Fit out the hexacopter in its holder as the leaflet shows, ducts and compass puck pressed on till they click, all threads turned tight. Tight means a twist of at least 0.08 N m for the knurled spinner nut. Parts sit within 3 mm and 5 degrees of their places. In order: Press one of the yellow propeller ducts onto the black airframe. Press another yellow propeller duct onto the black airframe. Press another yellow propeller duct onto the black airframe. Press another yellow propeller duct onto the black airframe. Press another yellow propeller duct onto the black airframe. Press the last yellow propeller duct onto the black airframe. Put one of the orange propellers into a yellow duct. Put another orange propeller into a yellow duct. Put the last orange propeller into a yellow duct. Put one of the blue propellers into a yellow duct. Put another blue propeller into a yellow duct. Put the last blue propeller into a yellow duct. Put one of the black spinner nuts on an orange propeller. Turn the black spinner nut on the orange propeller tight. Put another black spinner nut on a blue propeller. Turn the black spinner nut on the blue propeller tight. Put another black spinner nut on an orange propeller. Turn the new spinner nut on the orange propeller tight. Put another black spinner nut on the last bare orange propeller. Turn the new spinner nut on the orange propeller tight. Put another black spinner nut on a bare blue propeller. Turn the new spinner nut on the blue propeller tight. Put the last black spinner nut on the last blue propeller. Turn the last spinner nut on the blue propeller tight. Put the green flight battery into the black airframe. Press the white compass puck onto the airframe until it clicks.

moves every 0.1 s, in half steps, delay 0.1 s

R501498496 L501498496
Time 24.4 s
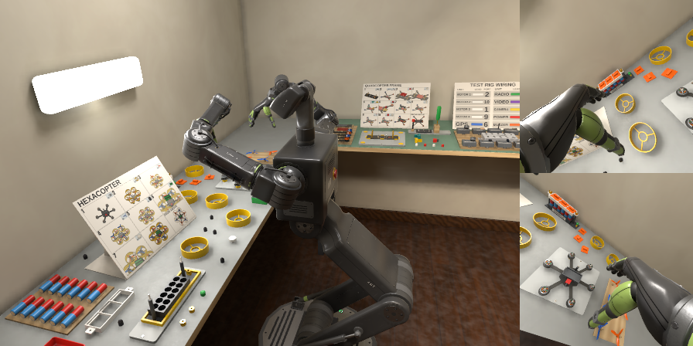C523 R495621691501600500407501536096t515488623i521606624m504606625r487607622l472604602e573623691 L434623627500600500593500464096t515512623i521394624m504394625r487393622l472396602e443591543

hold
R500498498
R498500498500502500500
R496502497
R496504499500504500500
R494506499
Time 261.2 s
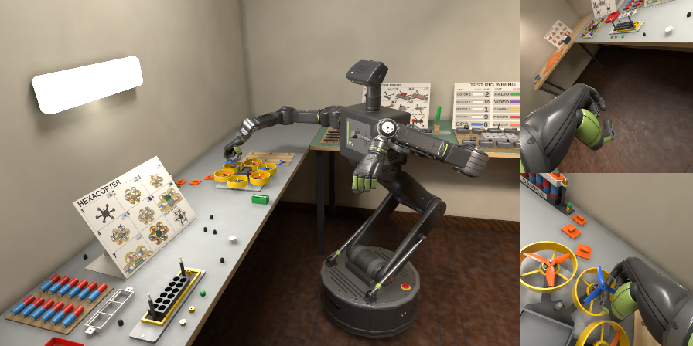C523 R452673708499600495407501536000t518536606i519556607m507544567r490542560l478541554e527630759 L576641533500600500570500572008t517469606i518437608m506457574r490459566l479461560e664621537

hold
hold
R498504502
R498508502
R500508500
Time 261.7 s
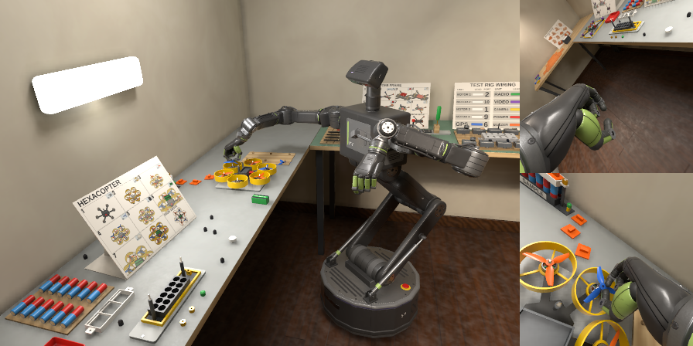C523 R452674708499600495407501536000t518536606i519556607m507544567r490542560l478541554e528631759 L576641533500600500570500572008t517469606i518437608m506457574r490459566l479461560e664621537

R500504500
R502502500
R502502500
R502504502
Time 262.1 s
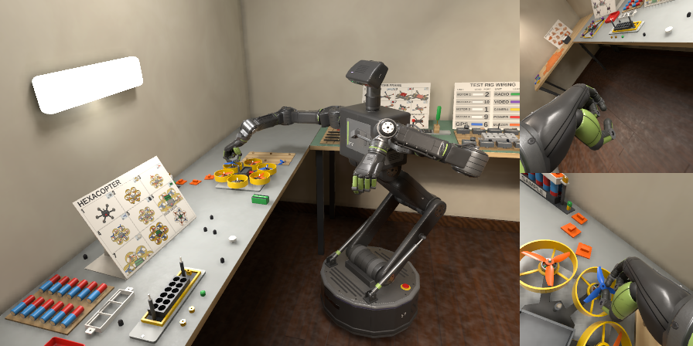C523 R452675708499600495407501536000t518536606i519556607m507544567r490542560l478541554e528631759 L576641533500600500570500572008t517469606i518437608m506457574r490459566l479461560e664621537

R502504502
R502502500
hold
hold
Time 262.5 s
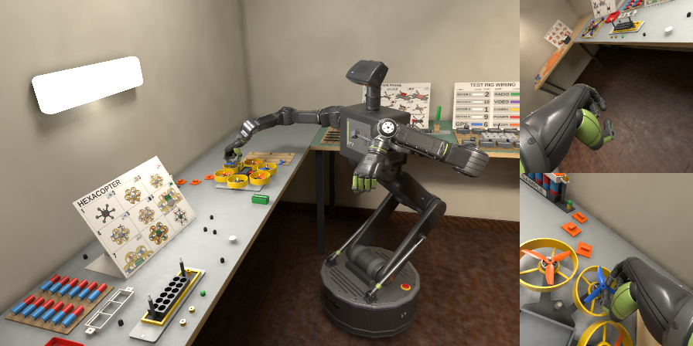C523 R452676708499600495407501536000t518536606i519555607m507544567r490542560l478541554e528631759 L576641533500600500570500572008t517469606i518437608m506457574r490459566l479461560e664621537

hold
R502500500
R500504500
R500506502
R502506502
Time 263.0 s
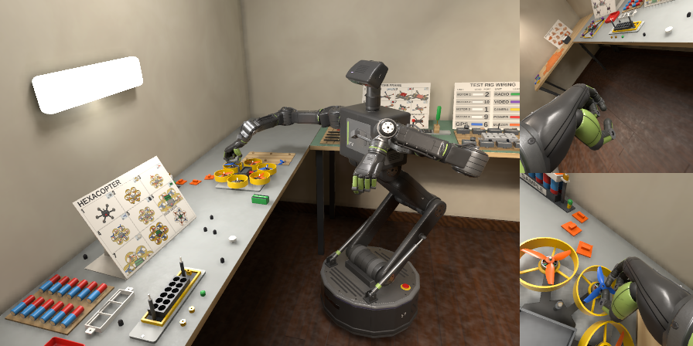C523 R452677708499600495407501536000t518536606i519555607m507544567r490542560l478541554e528631759 L576641533500600500570500572008t517469606i518437608m506457574r490459566l479461560e664621537

R502504502
R500504500m500500501
R500502502505500495500t500501500i500499500m500500501
R500498502508500489500t500499500i500501500m500500499
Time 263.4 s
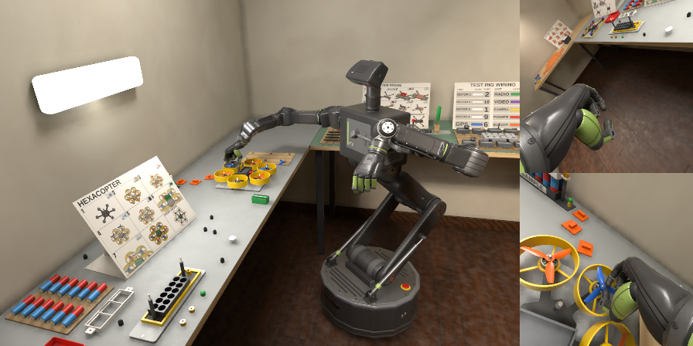C523 R452678708499600495407501536000t518536606i519555607m507544567r490542560l478541554e528632759 L576641533500600500570500572008t517469606i518437608m506457574r490459566l479461560e664621537

R500496502506500491500t500497500i500504500m500500499
Rt500495500i499505500
Rt500497500i499505500m500500501r500500501l500500501
Rm500500504r500499503l500500502
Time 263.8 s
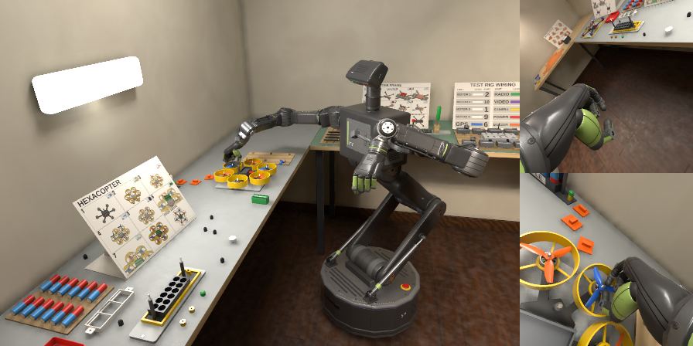C523 R452678708504600499407505536005t517532606i518560608m507544567r490542560l478541554e526632756 L576641533500600500570500572008t517469606i518437608m506457574r490459566l479461560e664621537

Ri500502500m500500505r500498503
Rm500500505r500499503l500500502
Rm499500502r500500502
Rm499500502r500500502l501498503
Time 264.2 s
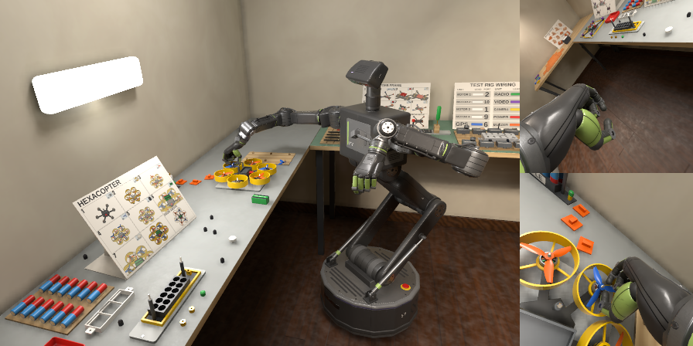C523 R452678708504600499407505536006t517532606i518562608m507544573r490540564l478541557e526632756 L576641533500600500570500572008t517469606i518437608m506457574r490459566l479461560e664621537

Rr500500502
R502500500
hold
hold
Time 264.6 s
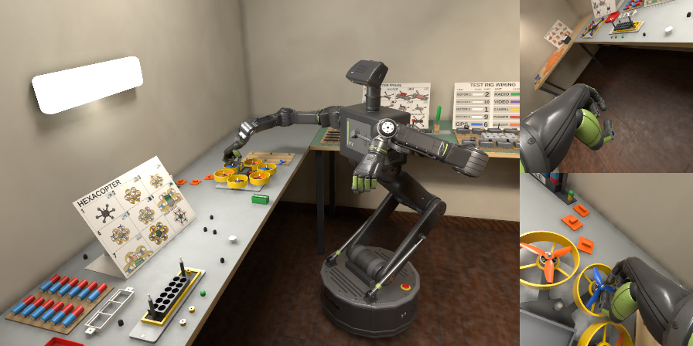C523 R452678708504600499407505536007t517532606i518563608m506544574r490540566l479539559e526632756 L576641533500600500570500572008t517469606i518437608m506457574r490459566l479461560e664621537

hold
R500496500500486500500t500497500i499502500
R498496500500470500500e511492516
R498496502500464502500
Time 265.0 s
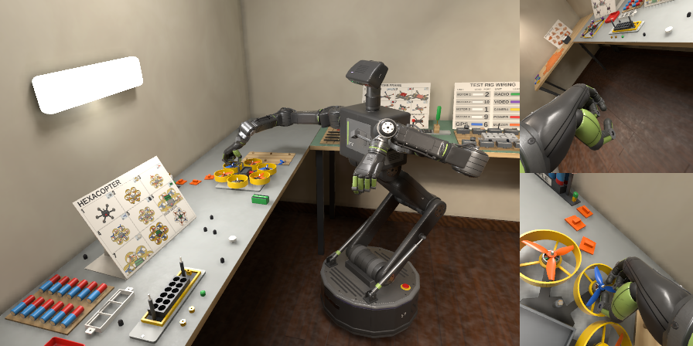C523 R452678708505600499404505529009t517530606i518564608m506544574r490540566l479539559e526632757 L576641533500600500570500572008t517469606i518437608m506457574r490459566l479461560e664621537

R498494502500468502500i500501500
R500494502500480500500
R500494502
R502492502
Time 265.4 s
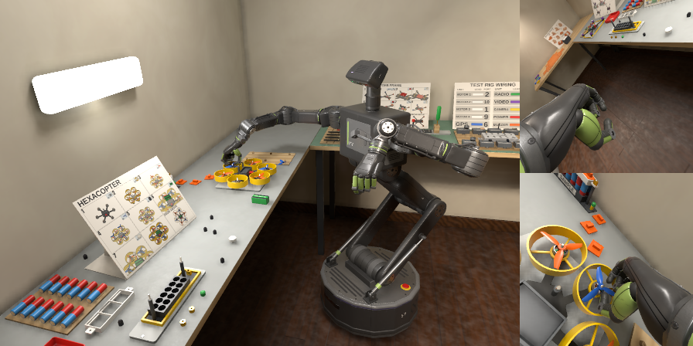C523 R451678708504600500401504509011t517529606i518565608m506544574r490540566l479539559e528631760 L576641534500600500570500572008t517469606i518437608m506457574r490459566l479461560e664621537

R502488502
R502486502
R502488502
R502492500
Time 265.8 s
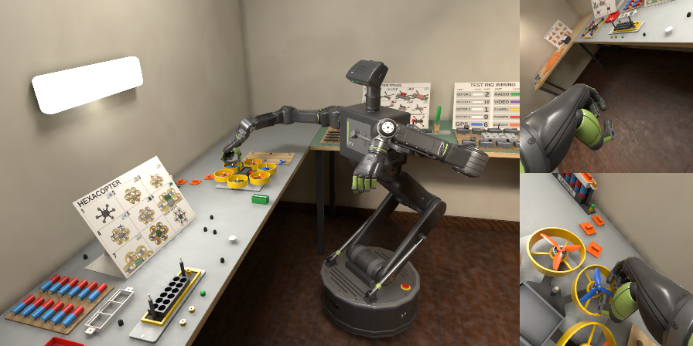C523 R451676709504600500401504510011t517529606i518565608m506544574r490540566l479539559e529630760 L576641533500600500570500572008t517469606i518437608m506457574r490459566l479461560e664621537

hold
hold
hold
R502478500 L492500521500504500500
R504454501500498500500 L481502545500508500500
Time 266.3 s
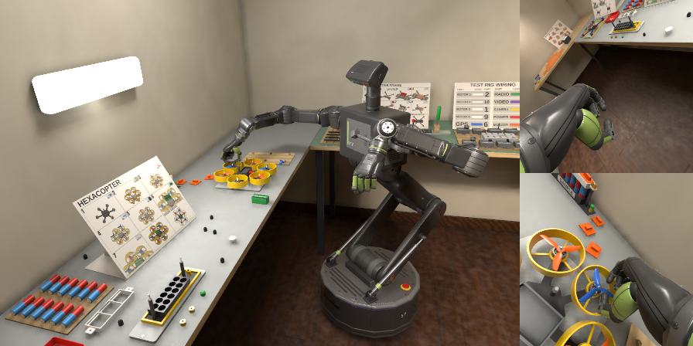C523 R451675709504600500401504510011t517529606i518565608m506544574r490540566l479539559e529630760 L576641534500600500570500571008t517469606i518437608m506457574r490459566l479461560e663621537

R510434502500496502500 L473502568500514500500
R520422504500492502500 L466504583500518500500
R535418507502490502500 L463504591500522500500
R551422508502490502500 L462506595500524500500
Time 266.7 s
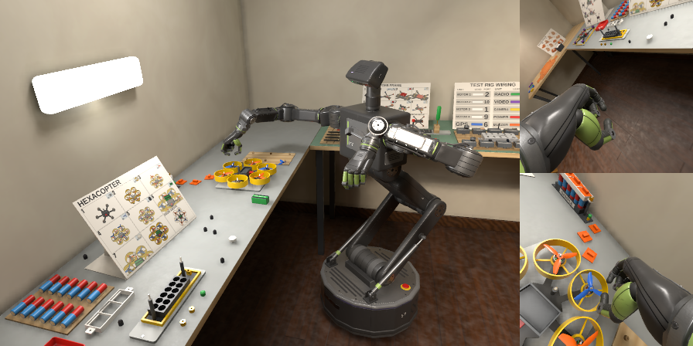C523 R453662709503600500400503506011t517529606i518565608m506544574r490540566l479539559e529627761 L570642547500600500576500565008t517469606i518437608m506457574r490459566l479461560e656620535

R566434506500490502500 L462506593500522500500
R578446508500490502500 L462504593502522500500e425482496
R586460510500490502500 L462504593502524500500e422480502
R590470509500490500500 L462506593500524500500e415482507
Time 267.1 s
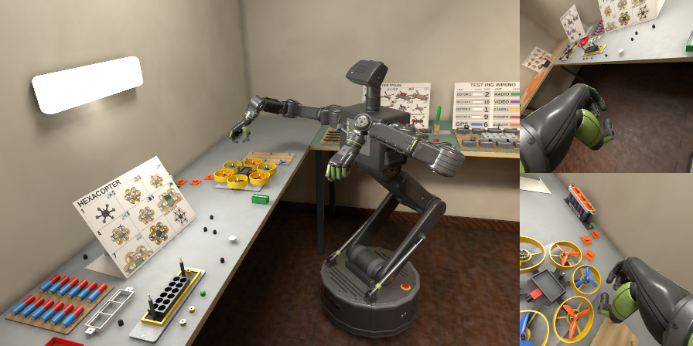C523 R467648710501600501400501499011t517529606i518565608m506544574r490540566l479539559e535623768 L561643568500600500587500550008t517469606i518437608m506457574r490459566l479461560e640616533

R588478508500492500500 L460506594500524502500e410484512
R580480507500492500500 L460504592502522502500e411484518
R562484506 L460506592502522500500
R544490504 L460506592500524500500
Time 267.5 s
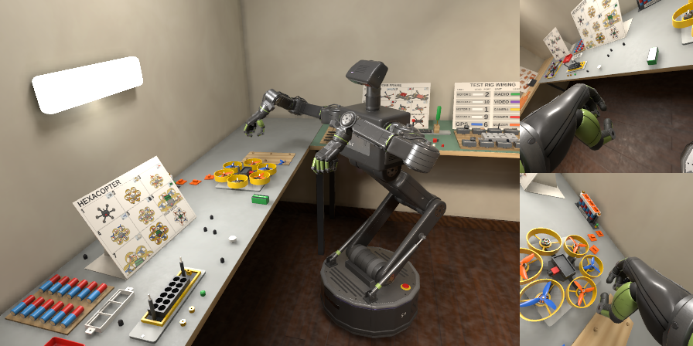C523 R485642712499600501400499492011t517529606i518565608m506544574r490540566l479539559e545622776 L552645588500600500594500534008t517469606i518437608m506457574r490459566l479461560e620613536

R520494500498498500500 L461506590500522500500
L461506590502522500500
R502498498 L462506593502524500500
L463504591500524502500
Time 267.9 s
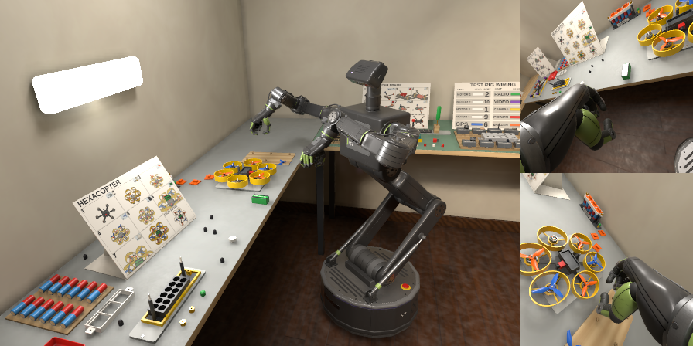C523 R491641713499600500400499490011t517529606i518565608m506544574r490540566l479539559e548622778 L543646609501600500599500517008t517469606i518437608m506457574r490459566l479461560e600611544

L463504591500522502500
L462506593502522500500
L462506593502524500500
L463504591502524502500
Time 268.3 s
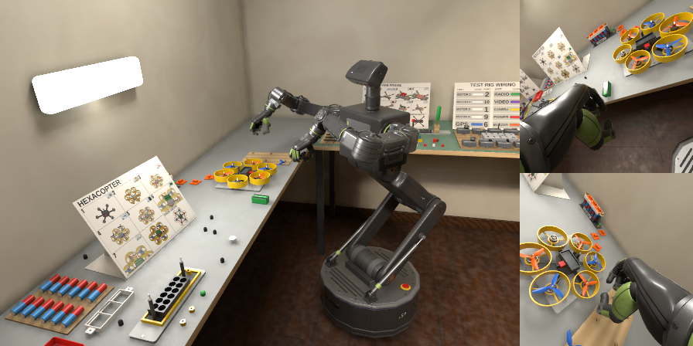C523 R491641713500600500400500490011t517529606i518565608m506544574r490540566l479539559e548622778 L534648630501600500600499499008t517469606i518437608m506457574r490459566l479461560e583610557

L463504589500522502500
L463506591500522502500
L465504587502522502500
L467504579502520500500
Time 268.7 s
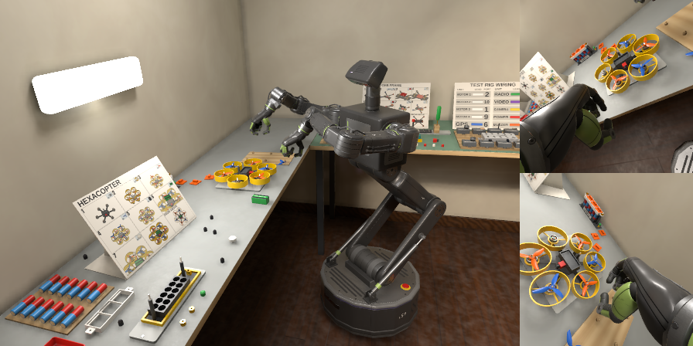C523 R491641713500600500400500490011t517529606i518565608m506544574r490540566l479539559e548622778 L525650650500600499598499482008t517469606i518437608m506457574r490459566l479461560e571610572

L475502558502514500500
L484502540502508502500
L494500521
hold
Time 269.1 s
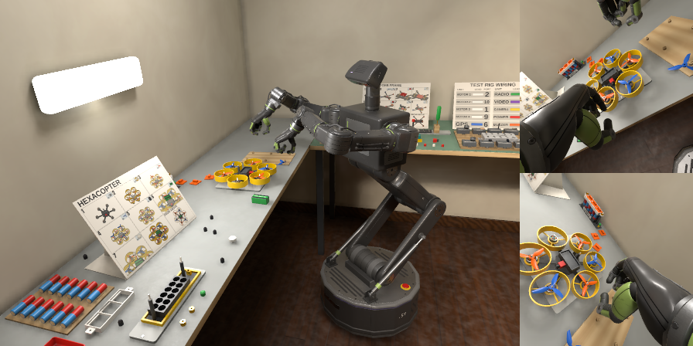C523 R490641713500600500400500490011t517529606i518565608m506544574r490540566l479539559e548622778 L518651665500600500596500470008t517469606i518437608m506457574r490459566l479461560e565611584

hold
hold
L502496498500500500500
hold
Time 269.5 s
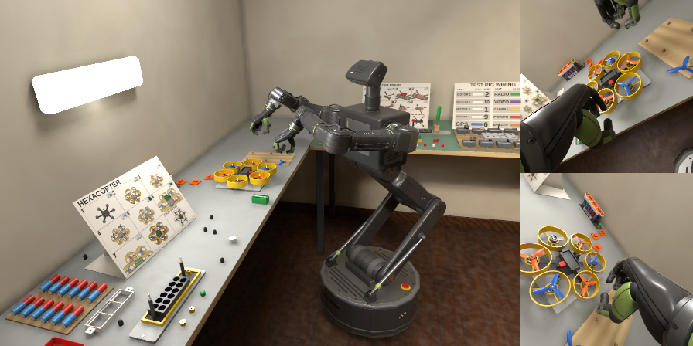C523 R491641713500600500400500490011t517529606i518565608m506544574r490540566l479539559e548622778 L518651666500600500596500470008t517469606i518437608m506457574r490459566l479461560e565611584

hold
R504496499
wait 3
B501500497
R502498498 B503498486
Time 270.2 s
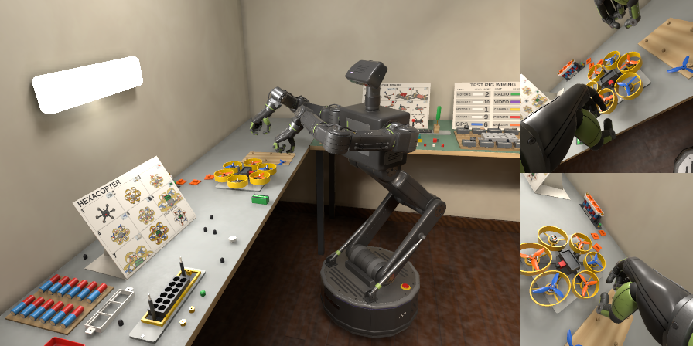C523 R491641713500600500400500490011t517529606i518565608m506544574r490540566l479539559e548622778 L518651666500600500595500470008t517469606i518437608m506457574r490459566l479461560e565611584

B505496472
B508493457
B511492446
B512490437
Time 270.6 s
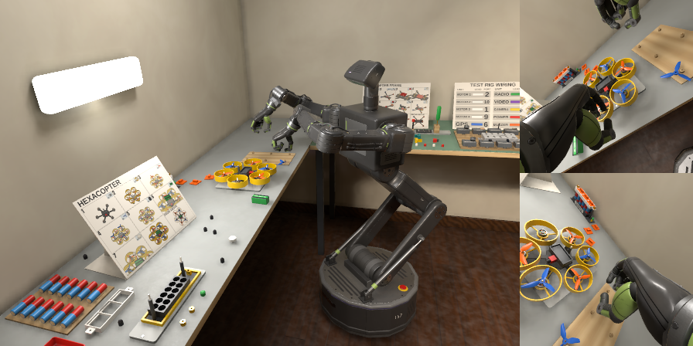C523 R492641723500600500400500498011t517529606i518565608m506544574r490540566l479539559e554622784 L516651674500600500593500463008t517469606i518437608m506457574r490459566l479461560e556611590

B513489432
B514489429
B513490430
L503498496 B512490433
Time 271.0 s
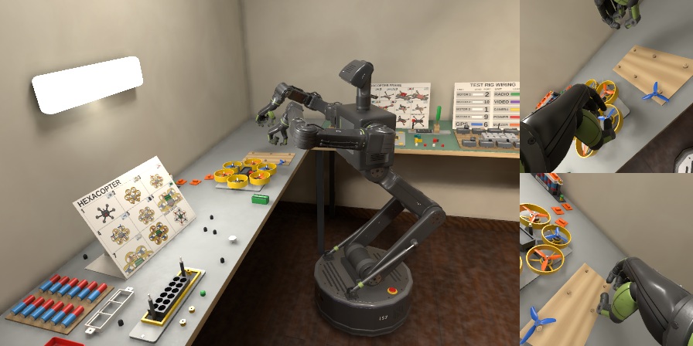C523 R499641751500600500402500519011t517529606i518565608m506544574r490540566l479539559e573622798 L512651698500600500583500445008t517469606i518437608m506457574r490459566l479461560e535611607

B511491441
B510492449
B508494462
B505496476
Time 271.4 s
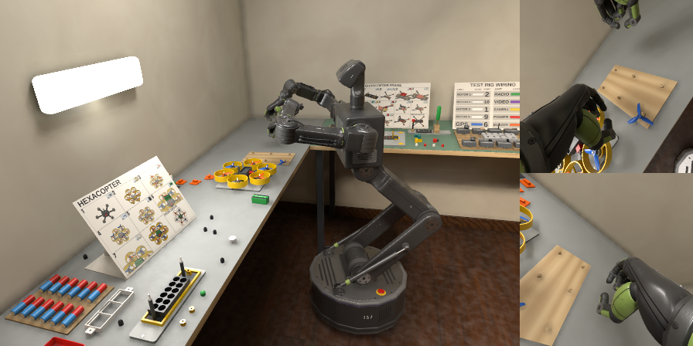C523 R511641775500600500407500537011t517529606i518565608m506544574r490540566l479539559e592622807 L514651720500600500572500430008t517469606i518437608m506457574r490459566l479461560e519611626

hold
hold
hold
hold
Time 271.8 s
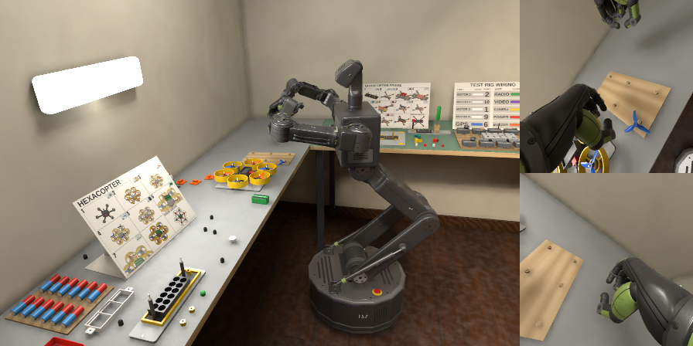C523 R514641779500600500409500541011t517529606i518565608m506544574r490540566l479539559e596622808 L515651725500600500569500427008t517469606i518437608m506457574r490459566l479461560e516611631

hold
hold
hold
hold
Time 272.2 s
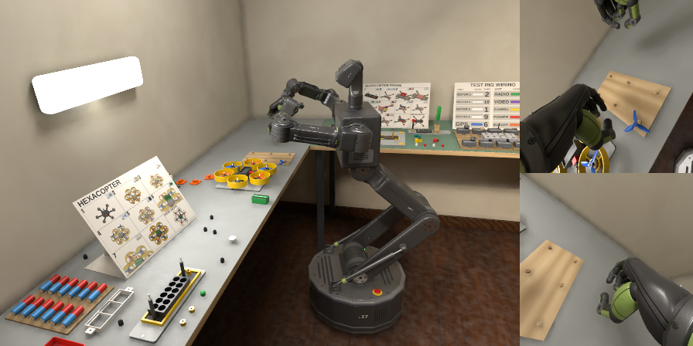C523 R514641779500600500409500540011t517529606i518565608m506544574r490540566l479539559e596622808 L515651725500600500569500427008t517469606i518437608m506457574r490459566l479461560e516611631

L505522497
L506550499
L504574501
L504590499
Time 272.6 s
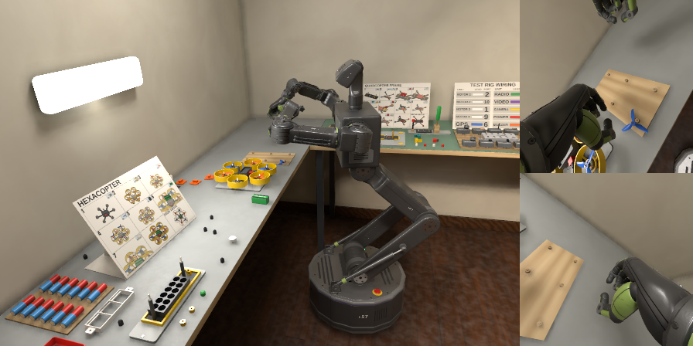C523 R514641779500600500409500541011t517529606i518565608m506544574r490540566l479539559e596622808 L515656725500600500569500427008t517469606i518437608m506457574r490459566l479461560e516614631

L504596499
L502588498
L503570496
L503550496
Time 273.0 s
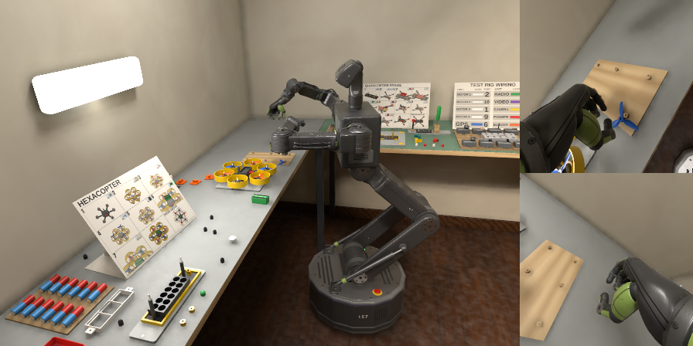C523 R514641779500600500409500541011t517529606i518565608m506544574r490540566l479539559e596622808 L516677725500600500569500427008t517469606i518437608m506457574r490459566l479461560e515625631

L502524498
L502506498
hold
hold
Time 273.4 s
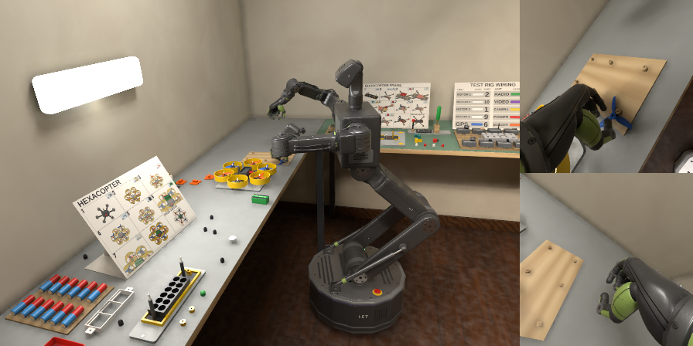C523 R514641779500600500409500540011t517529606i518565608m506544574r490540566l479539559e596622808 L516684725500600500569500427008t517469606i518437608m506457574r490459566l479461560e515629632

hold
hold
L502496498
L503494496
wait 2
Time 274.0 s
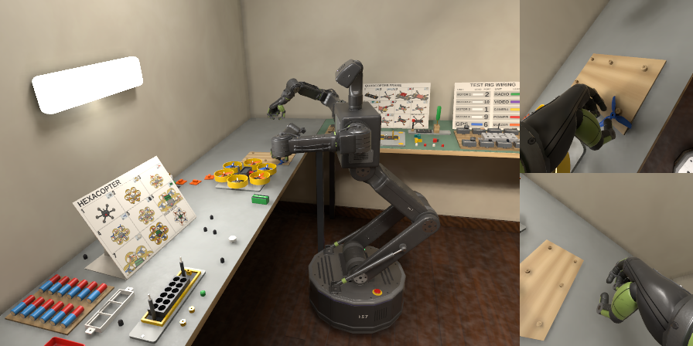C523 R514641779500600500409500541011t517529606i518565608m506544574r490540566l479539559e596622808 L516683725500600500569500427008t517469606i518437608m506457574r490459566l479461560e515629631

hold
L502504498500494500500e502516509
L504510499500490500500e504530511
L504512499500492500500e504532509
L504510499500494500500e504528503
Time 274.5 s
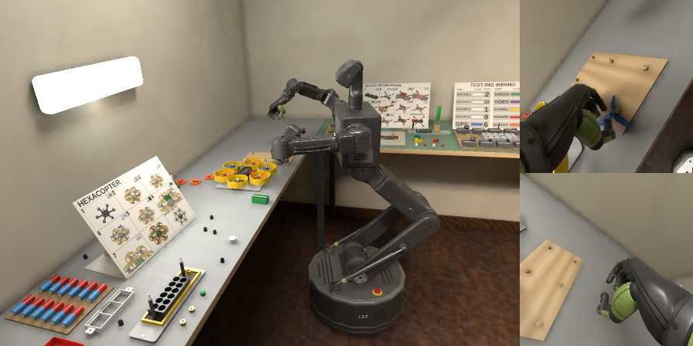C523 R514641779500600500409500540011t517529606i518565608m506544574r490540566l479539559e596622808 L516685725500600500571500430008t517469606i518437608m506457574r490459566l479461560e515632632

Le503518505
L502500498
hold
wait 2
L502500498
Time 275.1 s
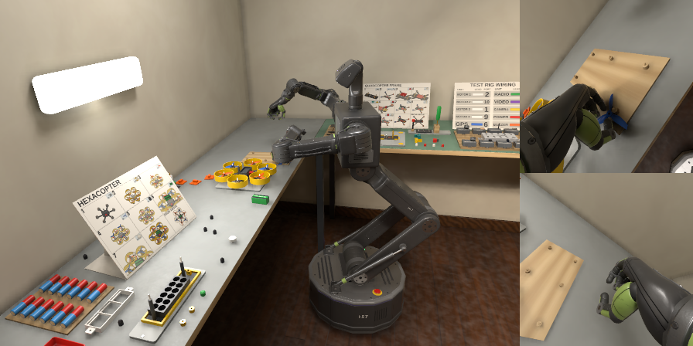C523 R514641779500600500409500540011t517529606i518565608m506544574r490540566l479539559e596622808 L517686725500600500573500432008t517469606i518437608m506457574r490459566l479461560e516636633

L502502498
L500502498
L500502498
hold
